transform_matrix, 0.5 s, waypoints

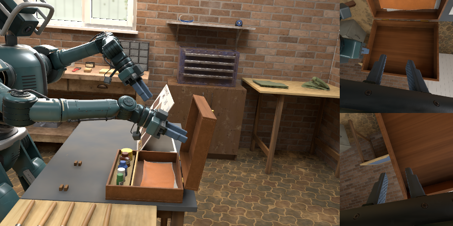R 742 -204 1048, 91 14 -40, -11 99 10, 35. L 589 -62 1135, 66 -6 -75, 10 99 1, 39. Base. Camera 798 -1169 1404, -10 95 -28, 99 13 7
right matrix: -0.406 -0.109 0.907 0.742 0.045 0.989 0.139 -0.204 -0.913 0.098 -0.397 1.048; gripper: 0.035
left matrix: -0.744 0.101 0.660 0.589 0.081 0.995 -0.060 -0.062 -0.663 0.009 -0.748 1.135; gripper: 0.039
base: 0.000 0.000 0.000

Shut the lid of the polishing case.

right matrix: -0.305 -0.157 0.939 0.752 -0.054 0.988 0.147 -0.206 -0.951 -0.006 -0.310 1.057
left matrix: -0.741 0.092 0.665 0.590 0.070 0.996 -0.060 -0.062 -0.668 0.002 -0.744 1.137
